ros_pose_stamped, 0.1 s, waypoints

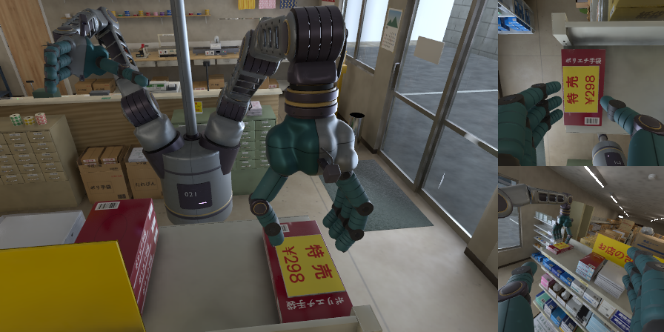R 433 -189 306, 85 52 -14, 53 -80 26, 202, tips 0 -119 232, 37 116 235, 0 116 235, -37 116 235. L 892 286 116, 13 3 -99, 0 -100 -3, 89, tips 0 60 232, 37 -57 234, 0 -57 234, -37 -57 234. Camera 1327 130 534, -85 9 -52, 11 99 -1
right_pose: {position: {x: 0.4335, y: -0.1891, z: 0.3060}, orientation: {x: -0.693, y: -0.299, z: -0.650, w: 0.092}}
right_gripper: {position: 0.2017}
right_thumb: {thumb_x: 0.0000, thumb_y: -0.1190, thumb_z: 0.2321}
right_index: {index_x: 0.0368, index_y: 0.1164, index_z: 0.2347}
right_middle: {middle_x: 0.0000, middle_y: 0.1164, middle_z: 0.2347}
right_ring: {ring_x: -0.0368, ring_y: 0.1164, ring_z: 0.2347}
left_pose: {position: {x: 0.8919, y: 0.2857, z: 0.1158}, orientation: {x: -0.998, y: 0.001, z: -0.063, w: 0.015}}
left_gripper: {position: 0.0888}
left_thumb: {thumb_x: 0.0000, thumb_y: 0.0599, thumb_z: 0.2316}
left_index: {index_x: 0.0368, index_y: -0.0570, index_z: 0.2341}
left_middle: {middle_x: 0.0000, middle_y: -0.0572, middle_z: 0.2343}
left_ring: {ring_x: -0.0368, ring_y: -0.0571, ring_z: 0.2342}

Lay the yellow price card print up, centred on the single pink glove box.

right_pose: {position: {x: 0.4347, y: -0.1889, z: 0.3055}, orientation: {x: -0.693, y: -0.299, z: -0.650, w: 0.091}}
left_pose: {position: {x: 0.8870, y: 0.2855, z: 0.1291}, orientation: {x: -0.998, y: 0.002, z: -0.061, w: 0.013}}
left_gripper: {position: 0.0895}
left_thumb: {thumb_x: 0.0000, thumb_y: 0.0604, thumb_z: 0.2318}
left_index: {index_x: 0.0369, index_y: -0.0574, index_z: 0.2341}
left_middle: {middle_x: 0.0000, middle_y: -0.0578, middle_z: 0.2343}
left_ring: {ring_x: -0.0369, ring_y: -0.0576, ring_z: 0.2341}
